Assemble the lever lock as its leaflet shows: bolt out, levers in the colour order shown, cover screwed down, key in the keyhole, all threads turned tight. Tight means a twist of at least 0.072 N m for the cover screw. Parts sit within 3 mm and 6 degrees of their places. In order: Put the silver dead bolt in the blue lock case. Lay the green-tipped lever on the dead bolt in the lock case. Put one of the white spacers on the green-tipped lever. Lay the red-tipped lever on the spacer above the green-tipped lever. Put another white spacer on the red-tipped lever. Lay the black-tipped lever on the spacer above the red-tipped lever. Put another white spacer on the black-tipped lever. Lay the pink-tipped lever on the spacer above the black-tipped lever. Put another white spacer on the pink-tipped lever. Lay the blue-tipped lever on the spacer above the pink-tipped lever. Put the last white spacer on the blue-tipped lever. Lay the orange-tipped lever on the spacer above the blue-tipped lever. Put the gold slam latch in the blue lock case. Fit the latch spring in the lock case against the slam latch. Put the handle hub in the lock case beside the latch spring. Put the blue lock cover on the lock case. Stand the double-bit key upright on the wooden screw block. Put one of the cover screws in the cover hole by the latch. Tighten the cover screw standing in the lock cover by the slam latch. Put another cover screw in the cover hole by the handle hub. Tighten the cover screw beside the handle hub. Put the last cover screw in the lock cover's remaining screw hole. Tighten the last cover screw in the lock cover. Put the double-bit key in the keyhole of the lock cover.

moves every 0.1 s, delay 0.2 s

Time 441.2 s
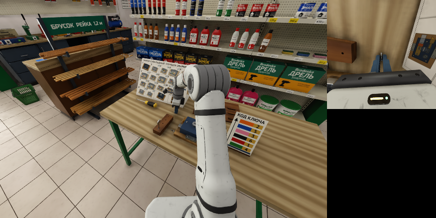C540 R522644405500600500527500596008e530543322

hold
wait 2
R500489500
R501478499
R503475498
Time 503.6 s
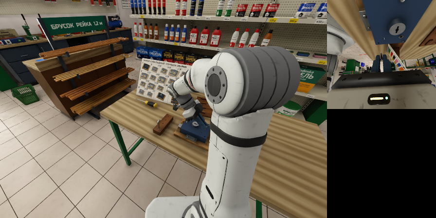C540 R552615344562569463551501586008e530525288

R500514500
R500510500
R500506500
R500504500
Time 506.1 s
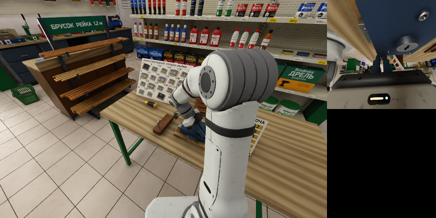C540 R553626342562568461551503586009e529527294

hold
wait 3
R500491500
R500481500
R500476499500499501500
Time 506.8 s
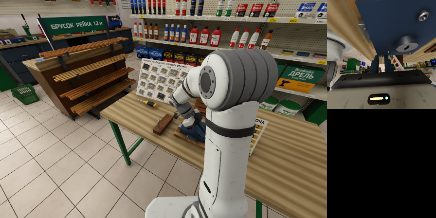C540 R553626342562568461551503586015e529527294

R500478499498497503500
R501486499496492509500
R501494500494486515500
R501497500493482517500
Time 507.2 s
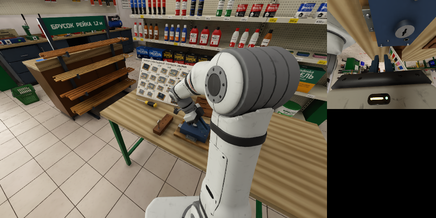C540 R552617341560570462548506587015e531525288

R500498500494482517500
R501499500495481517500
R501499499495480517500
R500498500495480516500
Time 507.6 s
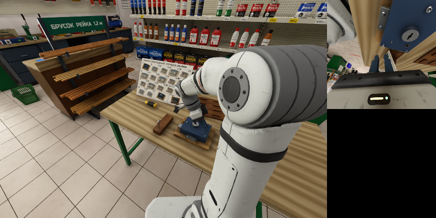C540 R553616341550581469521524595015e533523280

R500498500496480516500
R500499500498479515500
R500499500499479514500
R499498501499478514500
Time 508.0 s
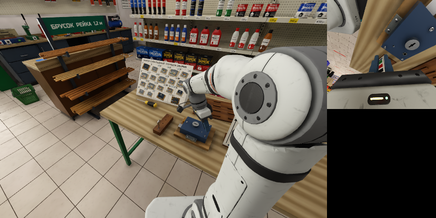C540 R553616341537590476485531594015e535521273

R499499501499478514500
R499499500500477513500
R499499500501477512500
R499498501502477512500
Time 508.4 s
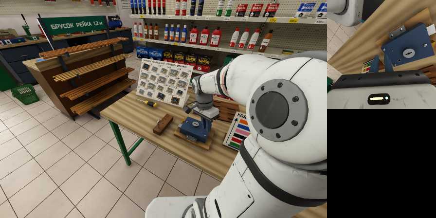C540 R553615342523596485450525583015e536521266

R499498501503477512500
R499498501504477511500
R500499500505478510500
R502501499504484507500
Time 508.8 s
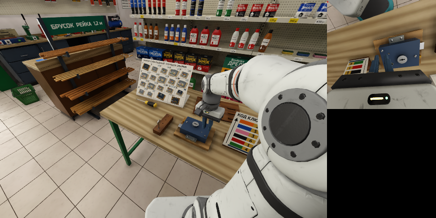C540 R552615342509599494421510561015e537520260

R504504497502490504500
R503509498
R501513499
R500512500
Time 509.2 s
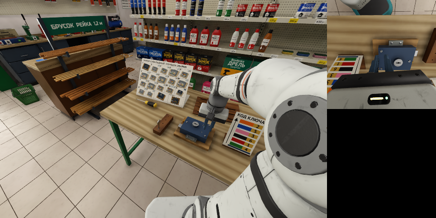C540 R553616341500600500410500543015e536520257

R500508500
R500505500
hold
R500501500
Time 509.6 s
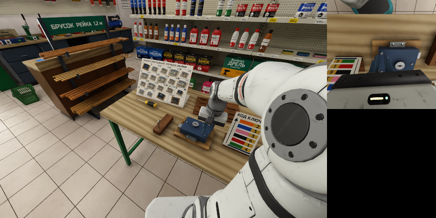C540 R553620341500600500410500543015e536520259

hold
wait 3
R500508500
R499516500499499500500
R499517500
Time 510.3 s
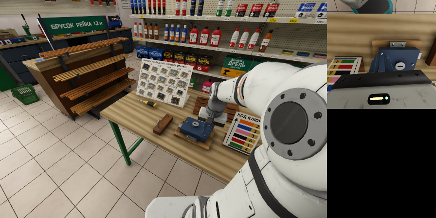C540 R553621341500600500410500543015e537520260

R500513500
R500507500
R500503500
hold
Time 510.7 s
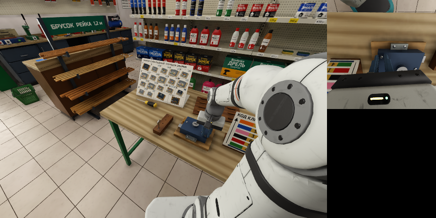C540 R553627341500600499409500542015e537520263

R500500500500500500485
hold
hold
hold
hold
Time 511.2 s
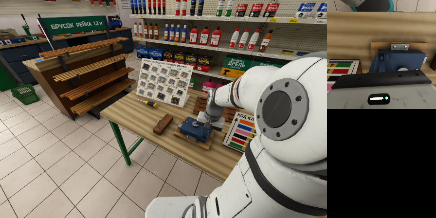C540 R553628341500600499409500542014e537520264

hold
hold
hold
R500500500
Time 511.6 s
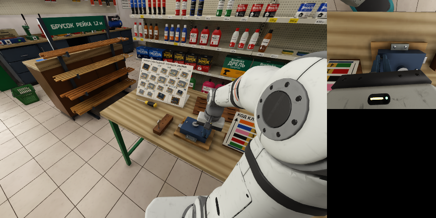C540 R553628341500600499409501542008e537520264

R500501500500505501500
R500501500500525501500
R500501500500547500500
R500501500500558500500
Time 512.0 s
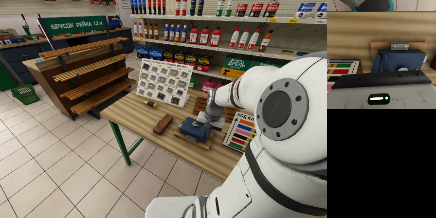C540 R553628341500600499411500545008e537520264

R500501500500560500500
R500501500500560500500
R500501500500561500500
R500501500500561500500
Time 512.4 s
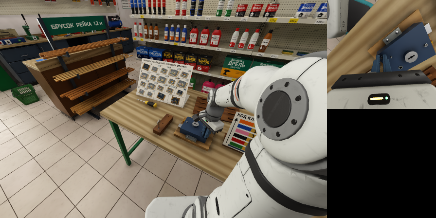C540 R553628341500600499467500594008e537520264

R500501499500560500500
R500501499500560500500
R500501499500561500500
R500501499499560501500
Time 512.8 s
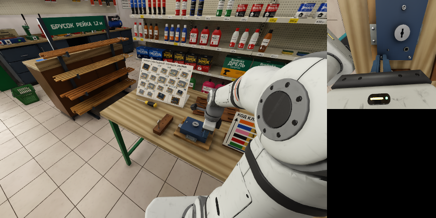C540 R553628341500600500553500585008e537520264

R500501499499560501500
R500501499500560500500
R500501499500560500500
R500501499500560501500
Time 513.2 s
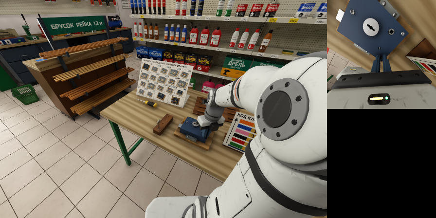C540 R553628341500600499599500512008e537520264

R500501499500560501500
R500501499500560500500
R500501499499560500500
R500501499499560501500
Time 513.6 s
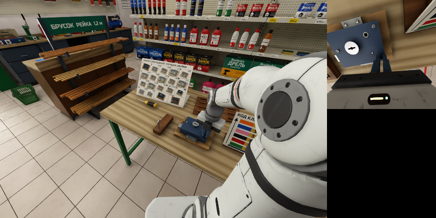C540 R553628341500600500571500430008e537520264

R500501499500560501500
R500501500500560500500
R500501500500560500500
R500501500500559500500
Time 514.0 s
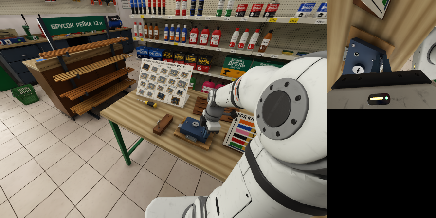C540 R553628341499600499490499401008e537520264

R500501500500559500500
R500501500500560500500
R500501500500556500500
R500501500500535500500
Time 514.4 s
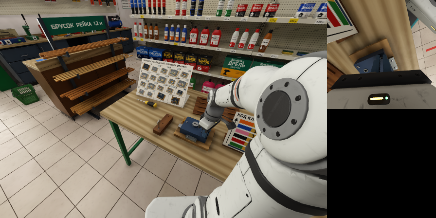C540 R553628341500600499417499445008e537520264

R500501500500513500500
hold
hold
R500501500500498500510
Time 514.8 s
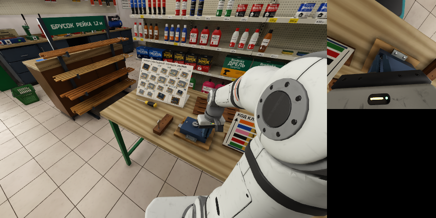C540 R553628341500600499400500496008e537520264

R500501500500494500508
R500501500500474500500
R500501500500454500500
R500501500500443500500
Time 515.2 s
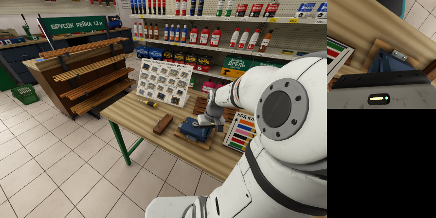C540 R553628341500600499400500493008e537520264

R500501500500440500500
R500500500500440500500
R500499500500440500500
R500499500500440500500
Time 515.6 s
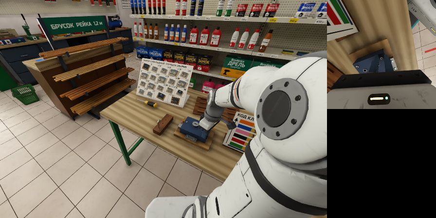C540 R553628341500600499433499425016e537520264

R500500500500440500500
R500500500500440500500
R500500500500440500500
R500500500500440500500
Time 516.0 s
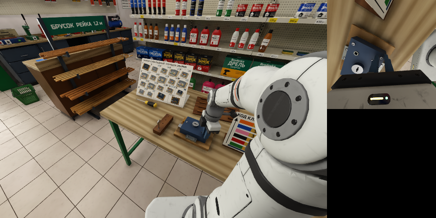C540 R553628341500600499516500401016e537520264

R500500500500440500500
R500500500500440500500
R500500500500441499500
R500500500500441499500
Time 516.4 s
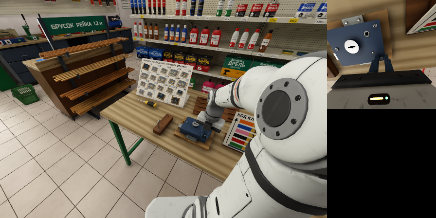C540 R553628341499600499587500451016e537520264

R500500500500440500500
R500500500500440500500
R500500500500440500500
R500499499500440500500
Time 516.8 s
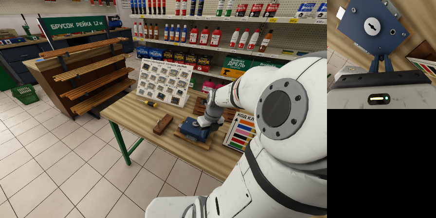C540 R553628341500600499593501537016e537520264

R500499500500440500500
R500500500500440500500
R500500500500440500500
R500500500500441500500
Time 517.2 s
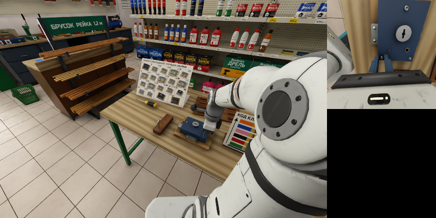C540 R553628341499600499529501596016e537520264

R500500500500441500500
R500500500500440500500
R500500500501444500485
R500500500501466500500
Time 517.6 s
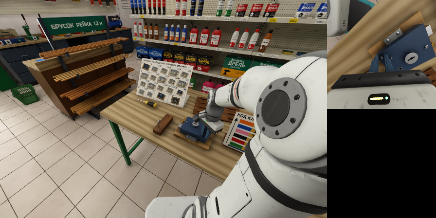C540 R553628341499600499444501583016e537520264

R500500500500493500500
R500500500500523500500
R500500500500546500500
R500500500500557500500
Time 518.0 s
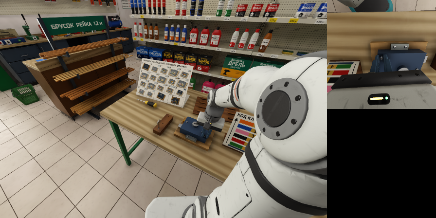C540 R553628341500600499411500546009e537520264

R500500500500559500500
R500500500500560500500
R500500500500560500500
R500500500500560500500
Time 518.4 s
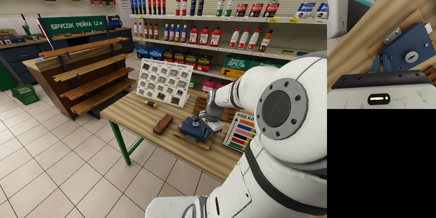C540 R553628341500600499468500595008e537520264

R500500499500559500500
R500500499500559500500
R500500499500560500500
R500500499500560501500
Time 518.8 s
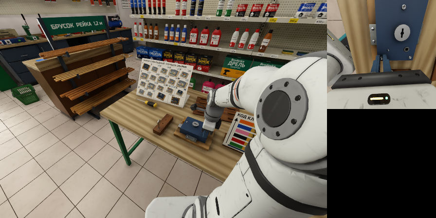C540 R553628341500600500553500585008e537520264

R500500499500560501500
R500500499499560500500
R500500499499560500500
R500500499500560501500
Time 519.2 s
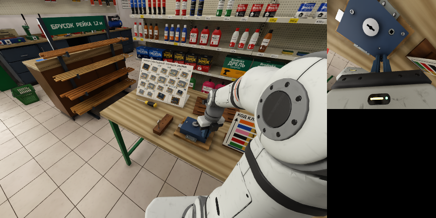C540 R553628341500600500599500511008e537520264

R500500499500560500500
R500500499500560500500
R500500499500559500500
R500500499500559501500
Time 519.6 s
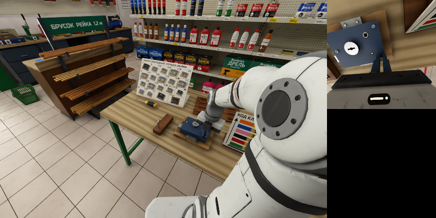C540 R553628341500600499571500430008e537520264

R500500499500560501500
R500500499500560500500
R500500500500560500500
R500500500500560500500
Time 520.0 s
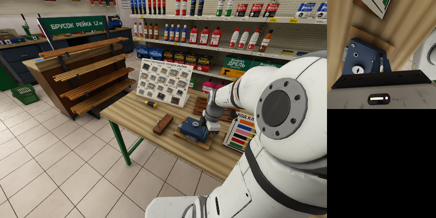C540 R553629341499600499490499400008e537520264

R500500500500560500500
R500500500500560500500
R500500500500556500500
R500500500500535500500
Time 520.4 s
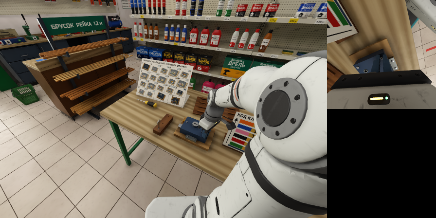C540 R553629341500600499416499445008e537520264

hold
R500500500500502500500
hold
hold
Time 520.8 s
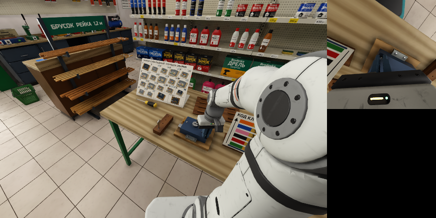C540 R553629341500600499400500496008e537520264

R500500500500499500510
R500500500500494500507
R500500500500474500500
R500500500500454500500
R500500500500444500500
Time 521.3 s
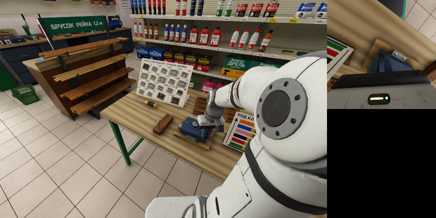C540 R553629341500600499401500488017e537520264

R500499500500441500500
R500499500500440500500
R500500500500440500500
R500500500500440500500
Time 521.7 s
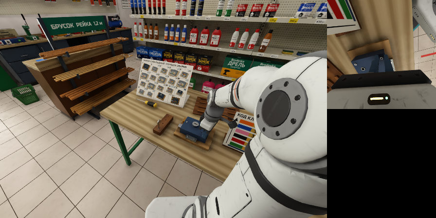C540 R553628341500600499442499418015e537520264

R500500500500440500500
R500500500500441500500
R500500500500441500500
R500500500500440500500
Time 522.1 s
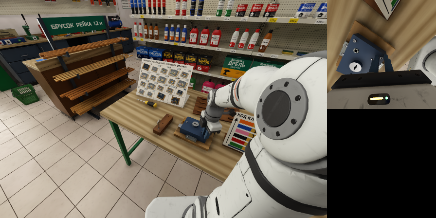C540 R553628341500600500528500404015e537520264

R500500500500440500500
R500500500500440500500
R500500500500440500500
R500500500500440499500
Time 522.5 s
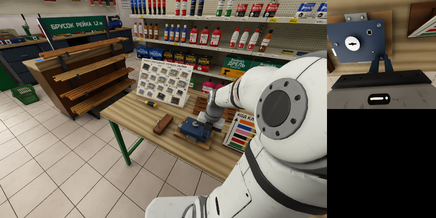C540 R553629341499600499592500461015e537520264

R500499500500440499500
R500499500500440500500
R500500500500441500500
R500500500500441500500
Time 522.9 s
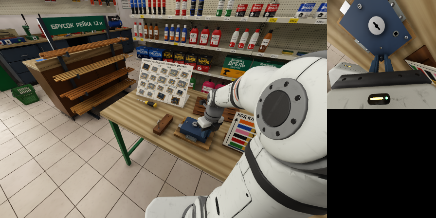C540 R553628341500600499588500548015e537520264

R500500499500440500500
R500500500500440500500
R500500500500440500500
R500500500500440500500
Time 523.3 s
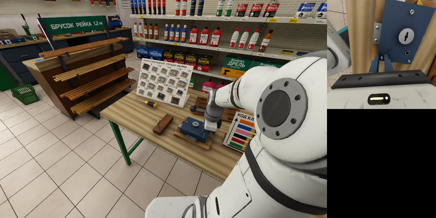C540 R553629341499600499519501598015e537520264

R500500500500440500500
R500500500500440500500
R500500500501445500485
R500499500501466500500
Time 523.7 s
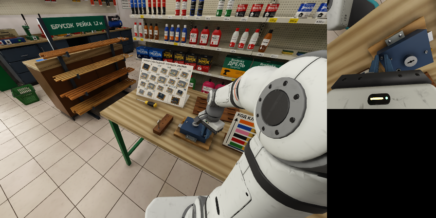C540 R553629341500600499435501576015e537520264

R500499500500493500500
R500500500500523500500
R500500500500546500500
R500500500500557500500
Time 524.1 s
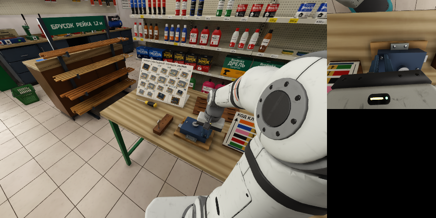C540 R553628341500600499413500550015e537520264

R500500500500559500500
R500500500500559500500
R501500500500560500500
R501500500499560500500
